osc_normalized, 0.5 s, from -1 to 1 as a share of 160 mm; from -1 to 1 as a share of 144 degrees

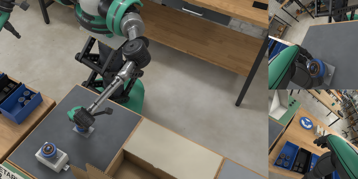R 560 15 1218, 0 0 -100, 100 0 0, 96, tips 15 -12 123, 21 106 124, 4 106 125, -13 107 122, -28 104 102. L 530 355 925, 9 -4 -99, 48 88 1, 34, tips 19 -14 125, 14 -80 125, 6 -45 63, -10 -43 56, -22 -42 51. Base. Camera 913 952 2017, -48 -39 -78, -63 78 0

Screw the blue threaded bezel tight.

[0.000, 0.000, 0.000, 0.000, 0.000, 0.000, -1.00, 0.000, 0.000, 0.000, 0.000, 0.000, 0.000, 0.000, 0.000, 0.000, 0.000, 0.000, 0.000, 0.000, 0.000, 0.000, 0.002, 0.000, -0.006, -0.001, -0.006, -0.001, 0.22, 0.046, 0.156, 0.026, -0.022, -0.174, 0.032, 0.000, 0.000, 0.000, 0.000, 0.000, 0.000, 0.000, 0.000, 0.000, 0.000, 0.000, 0.000]
